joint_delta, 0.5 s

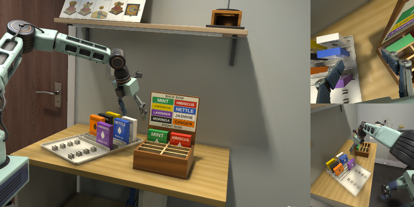R joints -12 56 -78 94 -102 -58 -51, 561 -363 186, 39 -25 -89, -53 -85 1, 102. Torso joints 373. Base. Camera -654 -468 503, 98 1 -21, 3 -100 8

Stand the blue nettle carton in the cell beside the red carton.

R442576496391474501721500 T501 B500500500
